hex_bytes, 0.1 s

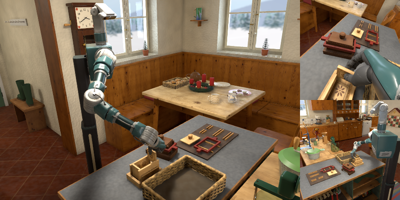R -17 702 1079, -28 92 27, 71 1 71, 5, tips 16 36 125, 23 57 125, 7 56 125, -10 43 56, -22 41 51. Base. Camera 1632, -1 35 94, 100 4 0

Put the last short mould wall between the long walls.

7CB809882800800800FFF800800800800800800800800800800800800800800800800800800
